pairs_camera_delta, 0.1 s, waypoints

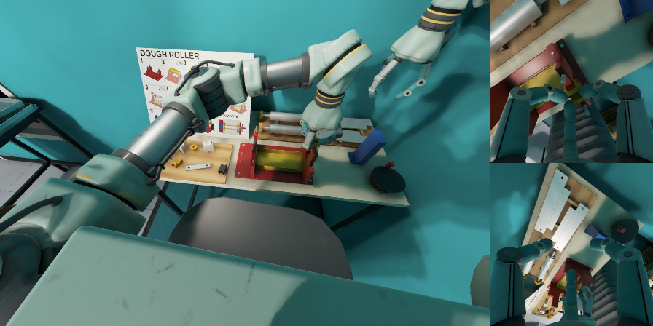R 417 -221 489, 0 56 83, -12 82 -56, 66, tips 0 -41 146, 35 21 147, -35 20 147. L 209 -62 506, 10 56 82, 98 6 -17, 17, tips 0 22 133, 10 -9 129, -10 -9 130. Base. Camera 510, 0 -56 -83

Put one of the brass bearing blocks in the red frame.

R: position x=-1 y=+0 z=+0 rotation rx=-0.3 ry=-0.1 rz=+0.0 thumb thumb_x=+0 thumb_y=+0 thumb_z=+0 index index_x=+0 index_y=+0 index_z=+0 middle middle_x=+0 middle_y=+0 middle_z=+0 | L: position x=-1 y=+6 z=+9 rotation rx=+0.1 ry=-0.5 rz=-0.1 grip=-14 thumb thumb_x=+0 thumb_y=-6 thumb_z=-3 index index_x=+0 index_y=+3 index_z=-1 middle middle_x=+1 middle_y=+3 middle_z=-1 | base forward=+0 left=+0 turn_left=+0.0
